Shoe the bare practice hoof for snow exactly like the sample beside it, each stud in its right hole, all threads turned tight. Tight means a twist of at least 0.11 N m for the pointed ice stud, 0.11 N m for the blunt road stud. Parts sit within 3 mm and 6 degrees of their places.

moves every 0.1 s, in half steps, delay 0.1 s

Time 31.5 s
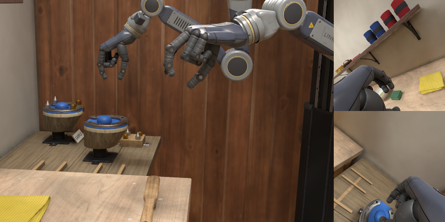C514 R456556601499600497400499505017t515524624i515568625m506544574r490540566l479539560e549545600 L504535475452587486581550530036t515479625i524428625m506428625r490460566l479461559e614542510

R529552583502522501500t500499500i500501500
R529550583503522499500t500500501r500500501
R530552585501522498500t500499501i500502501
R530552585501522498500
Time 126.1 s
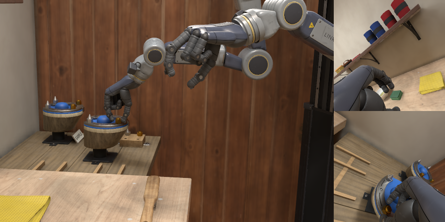C514 R459589601501600500403501525013t515527625i515566625m507544570r490541563l478539555e562544602 L504535475452587486581550530036t515479625i524428625m506428625r490460566l479461559e614542510

R502500501500424500500r500500501
R502500501500420500500m500500502
R503500499499418502500m500500502
R503498499499412502500m500500502
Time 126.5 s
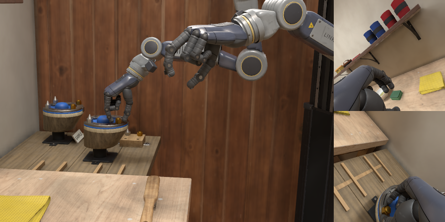C514 R459589602501600500406501467013t515527625i515566625m506544572r490540566l479539559e557545599 L504535475452587486581550530036t515479625i524428625m506428625r490460566l479461559e614542510

R502498501500404500500m500500502
R502498501500400500500
R502498501500398500500
R502498501500396500500
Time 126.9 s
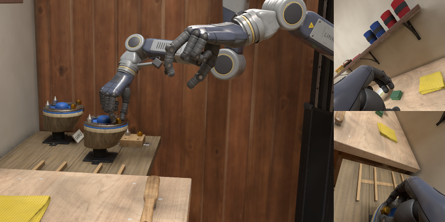C514 R459589602500600500450500414013t515527625i515566625m506543574r490540566l479539559e538544596 L504535475452587486581550530036t515479625i524428625m506428625r490460566l479461559e614542510

R504498502500398500500e406470512
R504498502500398500500
R503498499502398501500
R504498502502418501500
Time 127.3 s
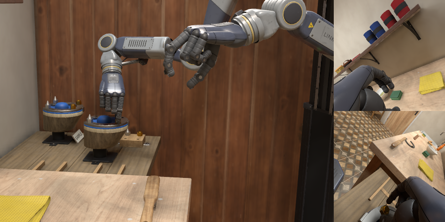C514 R459589601500600499526499403013t515527625i515566625m506543574r490540566l479539559e517538599 L504535475452587486581550530036t515479625i524428625m506428625r490460566l479461559e615542510

R504498502501460498500
hold
hold
hold
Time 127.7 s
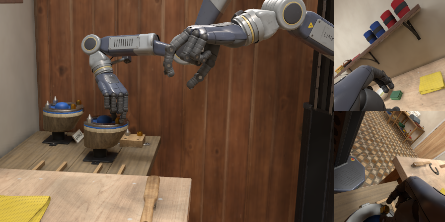C514 R459588602501600500559499420013t515527625i515566625m506543574r490540566l479539559e511535601 L504535475452587486581550530036t515479625i524428625m506428625r490460566l479461559e615542510

R502500501499514502500t500506500i500495500
R500502500499526502500
R502500501500522500500t500506500i500495500
R503500499500514500500t500506500i501495500
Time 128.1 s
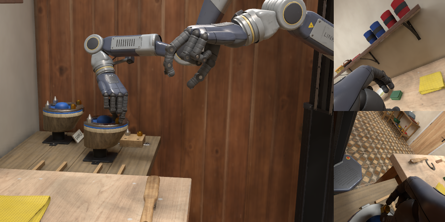C514 R459589602500600499551500414007t515531625i515563626m506543574r490540566l479539559e513536601 L504535475452587486581550530036t515479625i524428625m506428625r490460566l479461559e615542510

R503500499500516500500t500502499i500499499
R503500499500530500500t502515495i502486495m500500498r500500499l500500499
R503502499500558500500t504529487i505473488m500500497r500500497l500500497
R503500499500584500500t506538481i507466482m500500497
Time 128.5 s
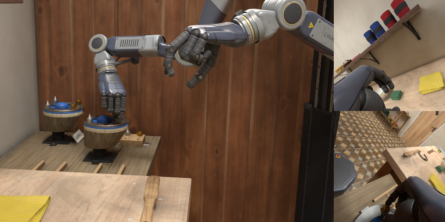C514 R459589602500600499536499407004t514533625i515561625m506544574r490540565l479539559e515537600 L504535475452587486581550530036t515479625i524428625m506428625r490460566l479461559e615542510

R504498497500594500500m500500497r500500497l501501497
R504500497500596500500m500500497r500500497l501501498
R504500497500598500500m500500497l501501498
R504498497502598501500m500500497r500500497l500500498
